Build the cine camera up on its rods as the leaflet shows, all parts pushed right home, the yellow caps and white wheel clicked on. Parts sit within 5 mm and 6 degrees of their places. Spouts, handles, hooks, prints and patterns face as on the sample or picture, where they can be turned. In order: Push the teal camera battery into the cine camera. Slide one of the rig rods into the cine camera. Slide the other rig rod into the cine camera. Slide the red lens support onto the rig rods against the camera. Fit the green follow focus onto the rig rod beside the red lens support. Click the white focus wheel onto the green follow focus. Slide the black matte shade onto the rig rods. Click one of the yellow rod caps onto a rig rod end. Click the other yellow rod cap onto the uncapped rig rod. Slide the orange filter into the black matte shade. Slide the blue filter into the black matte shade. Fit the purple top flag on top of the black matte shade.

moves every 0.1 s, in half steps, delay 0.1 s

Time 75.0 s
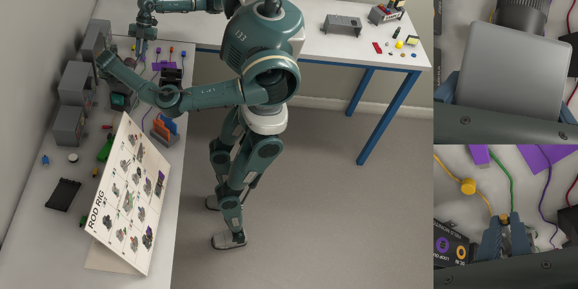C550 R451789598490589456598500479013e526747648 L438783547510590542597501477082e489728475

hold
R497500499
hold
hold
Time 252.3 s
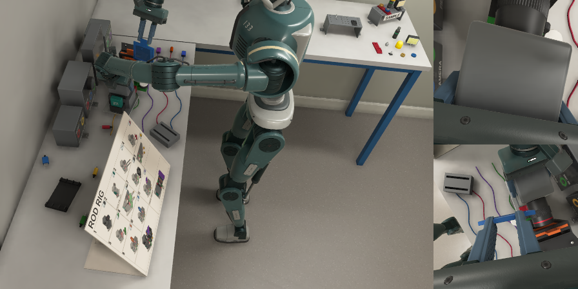C550 R459735558481590460406496534026e508682644 L437783544510590543597500477082e485703478

R442506590500484488500
R450516570502486494500
R464526542502492500500
R478532520502496504500
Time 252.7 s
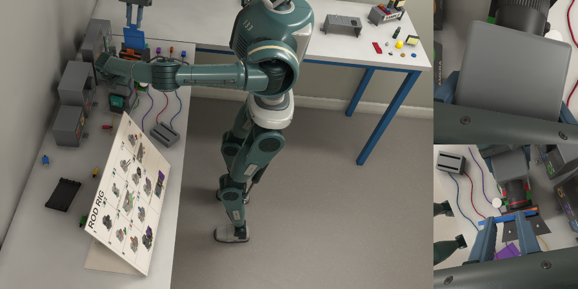C550 R448735576494591458402504522026e508687648 L437783544510590543597500477082e485703478

R488530506502500506500
R494524500
R494514498500502502500
R496506500
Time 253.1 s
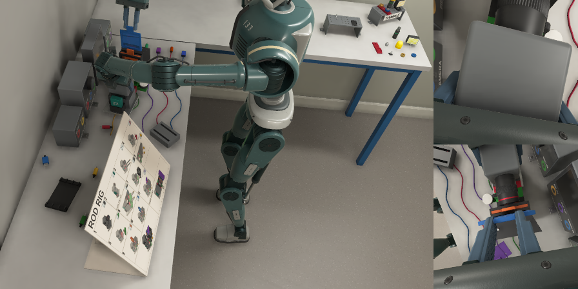C550 R445741579492591459402501521026e508690648 L437783544510590543597500477082e485703478

hold
hold
R496506502
R496512502
R496518502500498500500 L504526508
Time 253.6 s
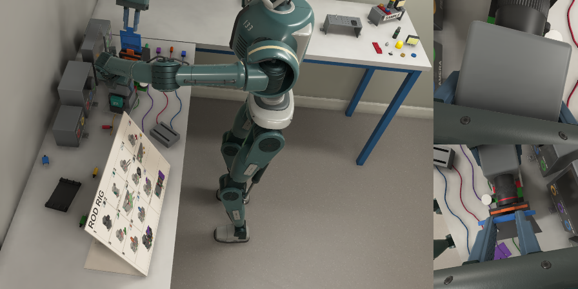C550 R445742578491591459402500521026e508691648 L437783544510590543597500477082e485703478

R498520502
R498522502500500500500 L504528508
R496520502
R496516502 L504530508
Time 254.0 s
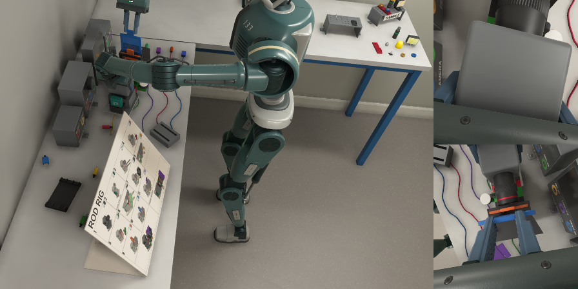C550 R445745578491591459402500520026e508692648 L437783544510590543597500477082e485703478

R496512502
hold
hold
hold
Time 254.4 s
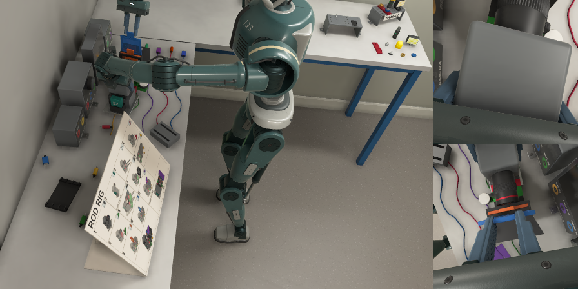C550 R445747579491591459402500520026e508693648 L437783544510590543597500477082e485704478

hold
hold
R496506500
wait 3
R496510502
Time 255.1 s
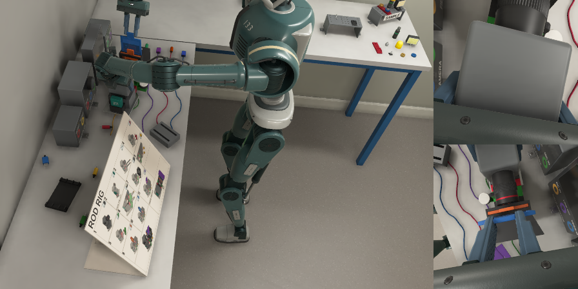C550 R445747578491591459402500520026e508693648 L437783544510590543597500477082e485704478

R496516502
R496520502
R496520502
hold
